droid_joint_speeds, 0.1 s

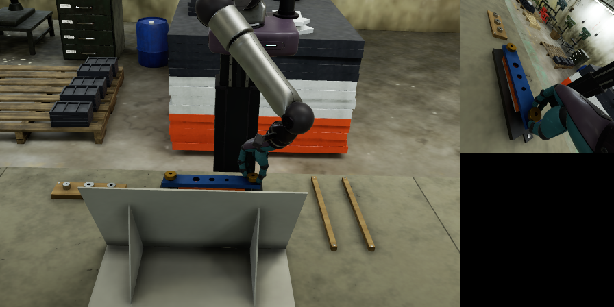R joints 14 86 50 67 113 -92 1, 535 26 72, 0 0 -100, -73 -68 0, 27, tips 15 26 124, 24 67 125, 6 68 125, -10 40 66, -22 39 60. Torso joints 862. Base. Camera 1648 -75 771, -87 3 -49, 1 100 4

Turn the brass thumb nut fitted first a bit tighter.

[0.01, 0.00, 0.01, -0.02, 0.02, -0.02, 0.02, 0.91, 0.007, 0.096, -0.044, -0.006, -0.049, -0.019, 0.000, -0.048, -0.020, 0.000, 0.000, -0.010, 0.000, 0.000, 0.000, 0.000, 0.000, 0.000, 0.00]
